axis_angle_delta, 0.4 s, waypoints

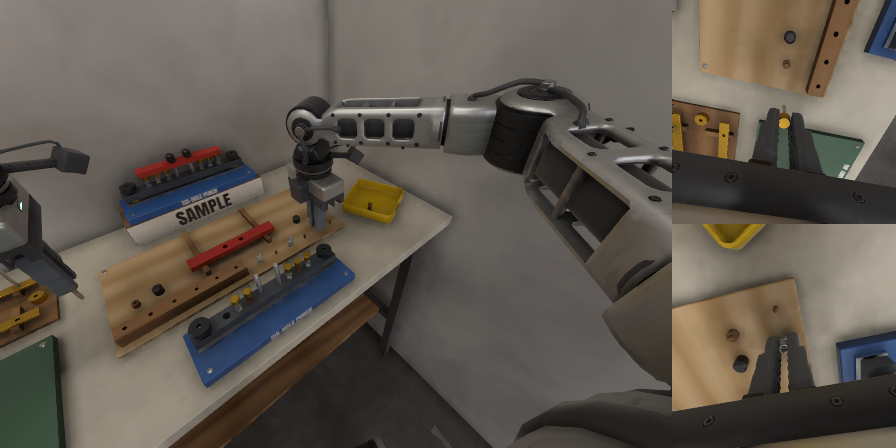R 515 -143 23, 0 0 -100, -94 -33 0, 9. L 434 222 109, 0 0 -100, -94 -33 0, 11. Base. Camera 118 -30 385, 70 -27 -67, -36 -93 0

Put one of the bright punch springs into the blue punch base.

right position: -1.2 1.7 2.7; rotation: 0.96 0.12 -0.24 0.2; gripper: 0.0
left position: 0.0 -0.1 0.0; rotation: -0.61 -0.41 -0.68 0.1; gripper: 0.0
base: 0.0 0.0 0.0
